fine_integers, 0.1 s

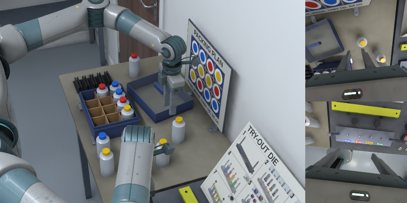R 417 -316 216, 0 0 -100, 0 -100 0, 128. L 669 138 148, -1 0 -100, 5 -100 0, 43. Base. Camera 210 -1056 1228, 24 73 -64, 95 -30 1
41717,-31579,21585,-31410,5,42,12800,66865,13799,14797,-31370,-742,116,4251,0,0,0

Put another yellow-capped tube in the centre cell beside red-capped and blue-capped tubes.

41703,-31600,21541,-31410,5,40,12800,69280,10848,13884,-31411,-731,-72,4251,0,11,0
